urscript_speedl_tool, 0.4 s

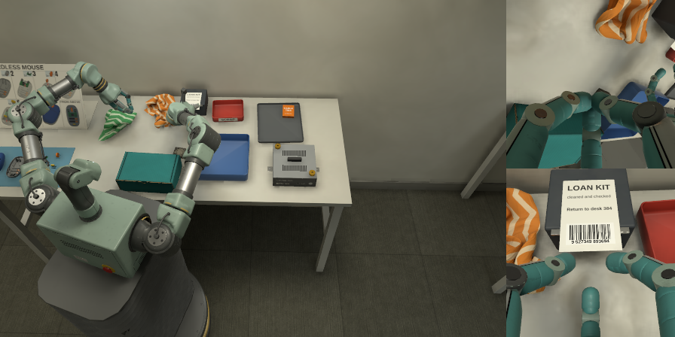R -304 1309 1317, 4 67 74, 84 38 -38, 34, tips 0 -25 147, 22 12 147, -22 13 147. L -549 1241 1257, 50 87 1, 43 -25 87, 0, tips 0 9 147, 6 -3 147, -7 -3 147. Base. Camera 1413, -1 80 60, 100 1 0

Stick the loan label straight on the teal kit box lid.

speedl(in_tool([0.000, 0.000, 0.000, 0.00, 0.00, 0.00]), a=5) # right
rq_move(195) # right
set_thumb([0.000, 0.000, 0.000]) # right
set_index([0.000, 0.000, 0.000]) # right
set_middle([0.000, 0.000, 0.000]) # right
speedl(in_tool([0.000, 0.000, -0.001, 0.00, 0.00, 0.00]), a=5) # left
rq_move(255) # left
set_thumb([0.000, 0.000, 0.000]) # left
set_index([0.003, -0.002, 0.000]) # left
set_middle([0.000, 0.000, 0.000]) # left
set_base([0.000, 0.000, 0.000])
